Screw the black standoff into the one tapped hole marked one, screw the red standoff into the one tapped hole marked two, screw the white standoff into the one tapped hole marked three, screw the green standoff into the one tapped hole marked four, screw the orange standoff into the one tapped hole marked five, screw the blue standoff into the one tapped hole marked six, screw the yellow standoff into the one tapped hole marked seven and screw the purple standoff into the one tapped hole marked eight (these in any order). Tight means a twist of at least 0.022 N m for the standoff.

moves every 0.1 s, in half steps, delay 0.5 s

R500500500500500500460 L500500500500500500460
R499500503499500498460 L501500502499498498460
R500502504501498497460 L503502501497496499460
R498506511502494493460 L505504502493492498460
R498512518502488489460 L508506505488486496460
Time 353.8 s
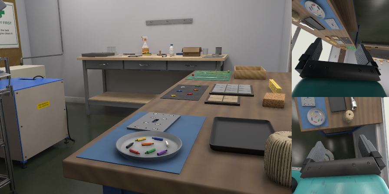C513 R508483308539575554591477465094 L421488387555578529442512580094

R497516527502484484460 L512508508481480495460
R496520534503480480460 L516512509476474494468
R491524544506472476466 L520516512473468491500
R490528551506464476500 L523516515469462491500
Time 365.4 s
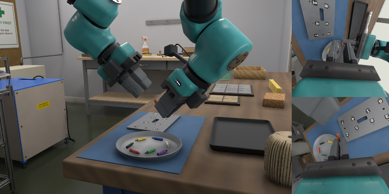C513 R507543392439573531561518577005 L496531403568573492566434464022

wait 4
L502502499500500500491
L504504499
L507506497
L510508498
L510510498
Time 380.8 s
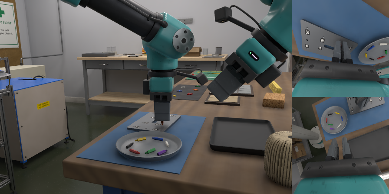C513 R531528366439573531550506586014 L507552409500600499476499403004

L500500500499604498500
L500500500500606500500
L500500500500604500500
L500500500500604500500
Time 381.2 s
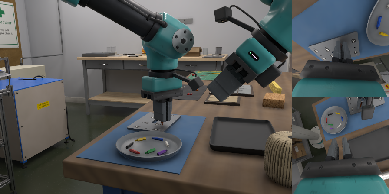C513 R531528366439573531550506586014 L507552409500600500414500450004

L500500500499588498500
L500500500499564498500
L500500500500536500500
hold
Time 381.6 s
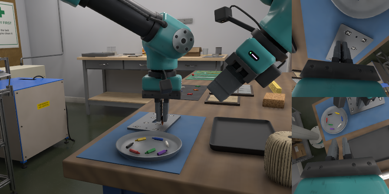C513 R531528366439573531550506586014 L507552409500600500401500516004

L500500500500502500500
hold
L500500500500500500510
L500500500500486500508
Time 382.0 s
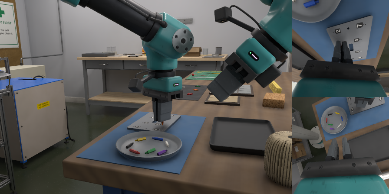C513 R531528366439573531550506586014 L507552409500600500439500579004

L500500500500466500500
L500500500500438500500
L500500500500412500500
L500500500500400500500
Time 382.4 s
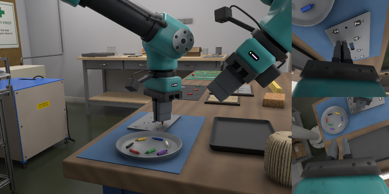C513 R531528366439573531550506586014 L507552409500600500444500583004

L500500500500396500500
L500500500501396502500
L500500500501394502500
L500500500500394500500
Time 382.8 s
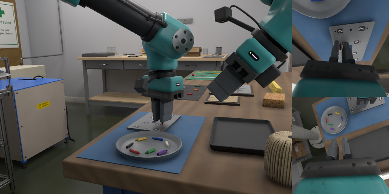C513 R531528366439573531550506586014 L507552409500600500419500559012

L500500500500396500500
L500500500500394500500
L500500500501394502500
L500500500501394502500
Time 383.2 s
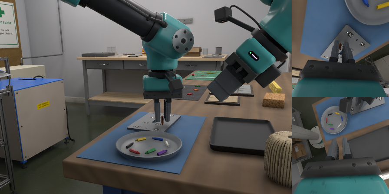C513 R531528366439573531550506586014 L507552409500600500400500494012

L500500500500394500500
L500500500500394500500
L500500500500396500500
L500500500500396500500
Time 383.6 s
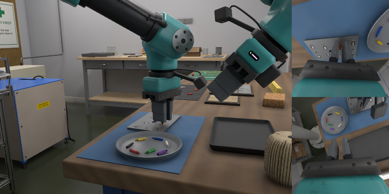C513 R531528366439573531550506586014 L507552409500600500443500418012

L500500500501394502500
L500500500501396502500
L500500500500396500500
L500500500500394500500
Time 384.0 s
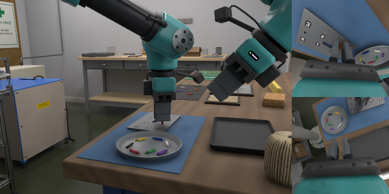C513 R531528366439573531550506586014 L507552409500600500510500400012

L500500500500396500500
L500500500500396500500
L500500500501394502500
L500500500501394502500
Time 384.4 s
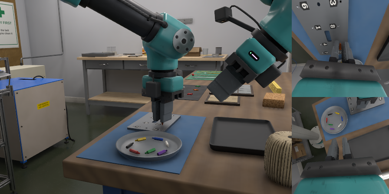C513 R531528366439573531550506586014 L507552409500600500577500437012

L500500500502396499500
L500500500502396499500
L500500500500396500500
L500500500500394500500
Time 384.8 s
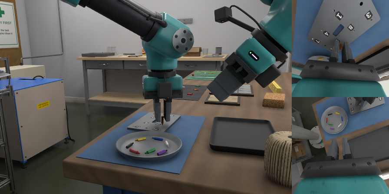C513 R531528366439573531550506586014 L507552409500600499598500522012

L500500500500406500500
L500500500500430500500
L500500500500466500496
L500500500500508500500
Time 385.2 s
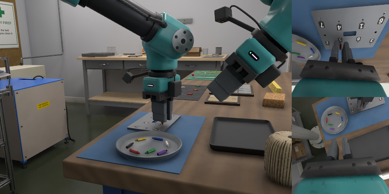C513 R531528366439573531550506586014 L507552409500600500553500585012

L500500500500548500497
L500500500500580500500
L500500500500598500500
L500500500500604500500
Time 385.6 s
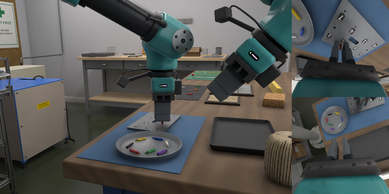C513 R531528366439573531550506586014 L507552409500600500494500600012

L500500500500604500500
L500500500500606500500
L500500500498604501500
L500500500498604501500
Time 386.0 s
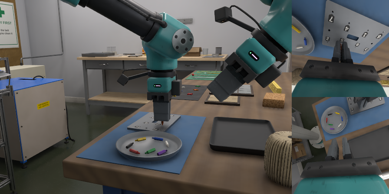C513 R531528366439573531550506586014 L507552409500600500536500593005

L500500500499604498500
L500500500499606498500
L500500500500604500500
L500500500500606500500
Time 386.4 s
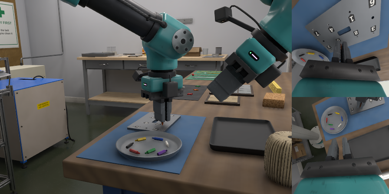C513 R531528366439573531550506586014 L507552409500600500592500539005

L500500500500606500500
L500500500500604500500
L500500500500606500500
L500500500500604500500
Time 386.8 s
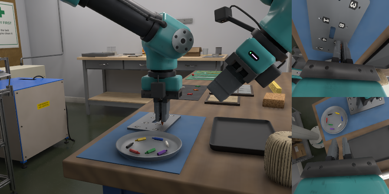C513 R531528366439573531550506586014 L507552409500600500592500461005

L500500500500604500500
L500500500500606500500
L500500500500606500500
L498500501500604500500
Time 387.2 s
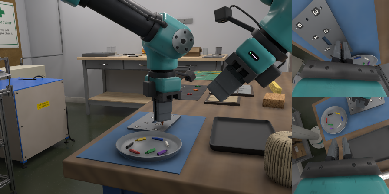C513 R531528366439573531550506586014 L507552409500600500536500407005

L498500501500606500500
L500500500500604500500
L500500500500604500500
L500500500500604500500
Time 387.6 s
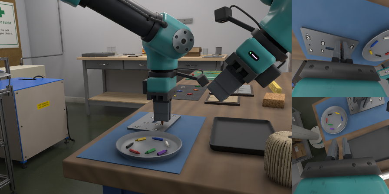C513 R531528366439573531550506586014 L507552409500600500468500405005

L500500500499606498500
L500500500499606498500
L501500502500602500500
L501500502500600500500
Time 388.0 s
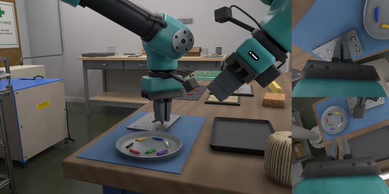C513 R531528366439573531550506586014 L507552409500600500406500466005

L500500500500578500500
L500500500500550500500
L500500500500526500500
hold
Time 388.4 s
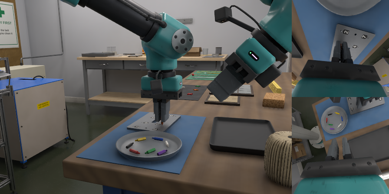C513 R531528366439573531550506586014 L507552409500600500410500543005

hold
hold
L500500500500496500510
L500500500500480500508
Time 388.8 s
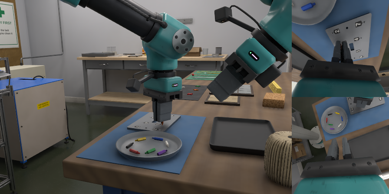C513 R531528366439573531550506586014 L507552409500600500441500581005

L500500500500460500500
L500500500500432500500
L500500500500408500500
L500500500500396500500
L500500500500394500500
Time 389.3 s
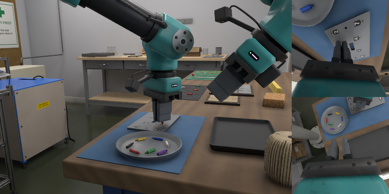C513 R531528366439573531550506586014 L507552409500600500443500582007

L500500500500394500500
L500500500501394502500
L500500500501396502500
L502500499500396500500
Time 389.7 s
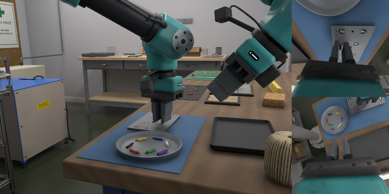C513 R531528366439573531550506586014 L507552409500600500411500546013

L500500500500394500500
L500500500500394500500
L500500500501396502500
L500500500501396502500
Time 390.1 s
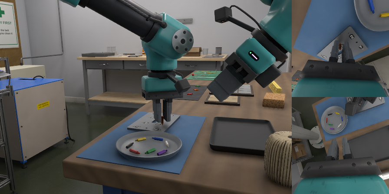C513 R531528366439573531550506586014 L507552409500600500405500468013

L500500500500396500500
L500500500500394500500
L500500500500394500500
L500500500500394500500
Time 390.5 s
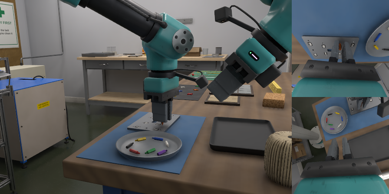C513 R531528366439573531550506586014 L507552409500600500448500415013

L500498500501396502500
L500500500501396502500
L500500500500396500500
L500500500500394500500
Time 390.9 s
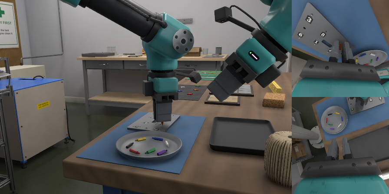C513 R531528366439573531550506586014 L507552409500600500534500406013

L500500500500394500500
L500500500502394499500
L500500500501396502500
L500500500500398500500
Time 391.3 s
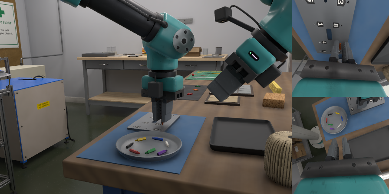C513 R531528366439573531550506586014 L507552409500600500591500459013

L500500500500396500500
L500500500500394500500
L500502500501396502500
L500500500501412502500
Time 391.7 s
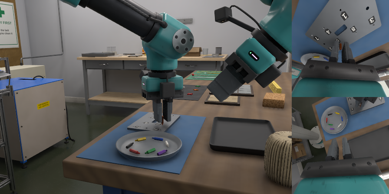C513 R531528366439573531550506586014 L507552409500600500593500537013

L500500500500436500496
L500500500500478500500
L500500500500520500497
L500500500500560500500
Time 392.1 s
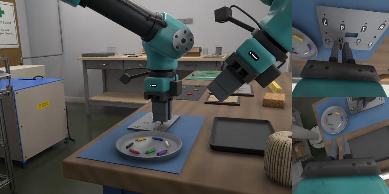C513 R531528366439573531550506586014 L507552409500600499539500592013

L500500500500588500500
L500500500499602498500
L500500500499606498497
L500500500500606500500
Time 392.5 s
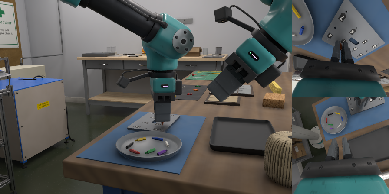C513 R531528366439573531550506586014 L507552409500600499494501600008

L500500500500604500500
L500500500500604500504
L500500500500606500500
L500500500498604501500
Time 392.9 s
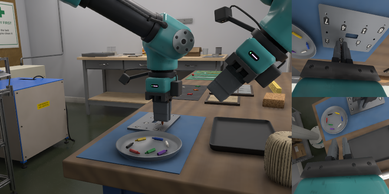C513 R531528366439573531550506586014 L507552409500600500541500591005

L499500498498604501500
L500500500500604500500
L500500500500606500500
L500500500500606500500
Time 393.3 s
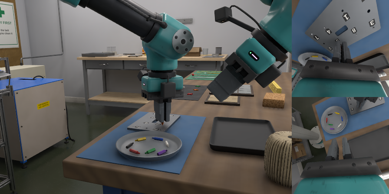C513 R531528366439573531550506586014 L507552409500600500597500523004

L500500500499604498500
L500500500500606500500
L500500500500606500500
L500500500500604500500
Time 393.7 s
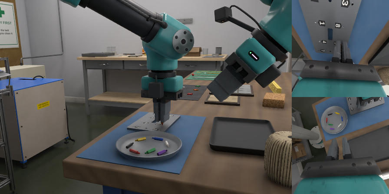C513 R531528366439573531550506586014 L507552409500600500585500448004

L500500500500606500500
L500500500500604500500
L500500500500604500500
L500500500500604500500
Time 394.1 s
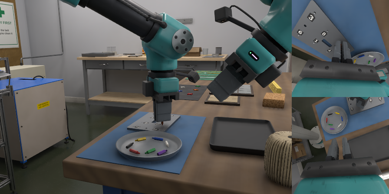C513 R531528366439573531550506586014 L507552409500600500521500402004

L500500500500606500500
L501500502500604500500
L501500502500606500500
L500500500500604500500
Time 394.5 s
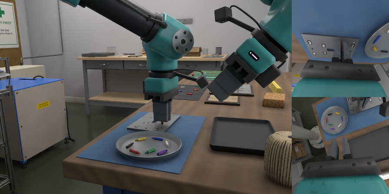C513 R531528366439573531550506586014 L507552409500600500445500417004

L500500500499604498500
L500500500497606499500
L500500500500592500500
L500500500500570500500
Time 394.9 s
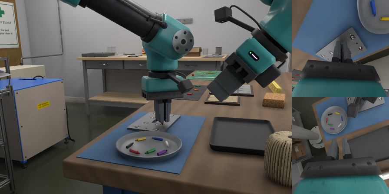C513 R531528366439573531550506586014 L507552409500600500404500471004

L500500500500544500500
hold
L500500500500504500500
hold
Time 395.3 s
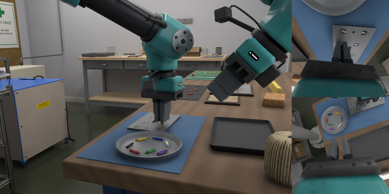C513 R531528366439573531550506586014 L507552409500600500413500549004

hold
L500500500500480500510
L500500500500458500508
L500500500500430500500
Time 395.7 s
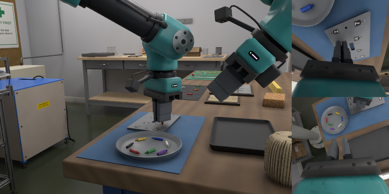C513 R531528366439573531550506586014 L507552409500600500444500583004

L500500500500406500500
L500500500500396500500
L500500500501396502500
L500500500501396502500
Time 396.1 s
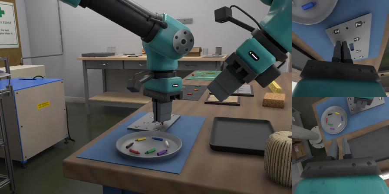C513 R531528366439573531550506586014 L507552409500600500436500577009

L500500500500396500500
L500500500500394500500
L500500500501394502500
L500500500501396502500
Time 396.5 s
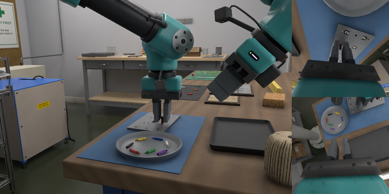C513 R531528366439573531550506586014 L507552409500600500404500527012

L500500500502394499500
L500500500502396499500
L500500500500396500500
L500500500498396501500
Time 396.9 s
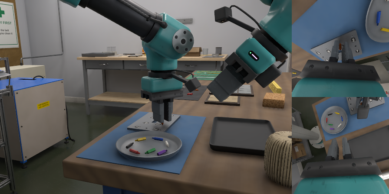C513 R531528366439573531550506586014 L507552409500600499414500450012

L500500500500394500500
L500500500501396502500
L500500500500394500500
L500500500500394500500
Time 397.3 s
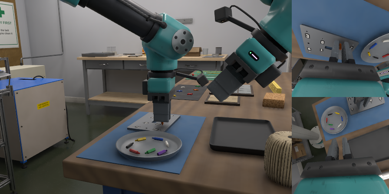C513 R531528366439573531550506586014 L507552409500600500485500401012

L500498500500396500500
L500500500500396500500
L500500500500396500500
L500500500501396502500
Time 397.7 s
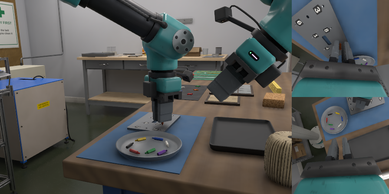C513 R531528366439573531550506586014 L507552409500600500561500421012

L500500500501394502500
L500500500500394500500
L500500500500396500500
L500500500500394500500
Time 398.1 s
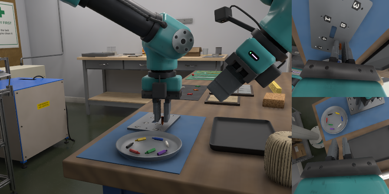C513 R531528366439573531550506586014 L507552409500600500598500478012

L500500500502396499500
L500500500503396501500
L500500500500412500500
L500500500500438500496
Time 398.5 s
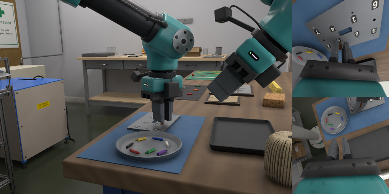C513 R531528366439573531550506586014 L507552409500600500578500562012

L500500500500478500500
L500500500500520500497
L500500500500558500500
L500500500500588500500
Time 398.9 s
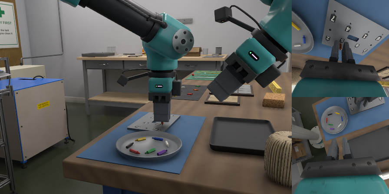C513 R531528366439573531550506586014 L507552409500600500512500599012

L500500500500602500500
L500500500500604500500
L500500500498604501500
L500500500498604501500
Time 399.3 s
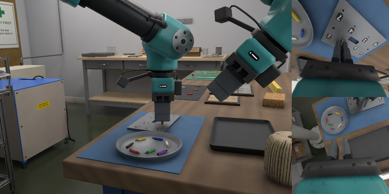C513 R531528366439573531550506586014 L507552409500600500507500600005

L500500500499604498500
L500500500499604498500
L500500500500606500500
L500500500500604500500
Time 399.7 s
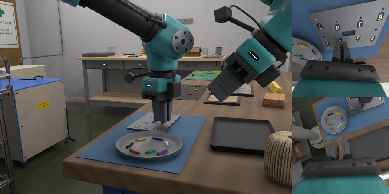C513 R531528366439573531550506586014 L507552409500600500567500574005

L500500500500606500500
L500500500500606500500
L500500500500604500500
L500500500498604501500
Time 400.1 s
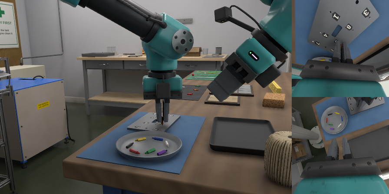C513 R531528366439573531550506586014 L507552409500600500600500504005

L500500500498606501500
L500500500500604500500
L500500500499606498500
L500500500499606498500
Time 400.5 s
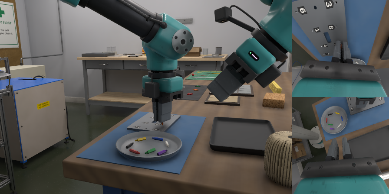C513 R531528366439573531550506586014 L507552409500600500566500424005

L500500500500606500500
L500500500500606500500
L500500500500602500500
L500500500500604500500
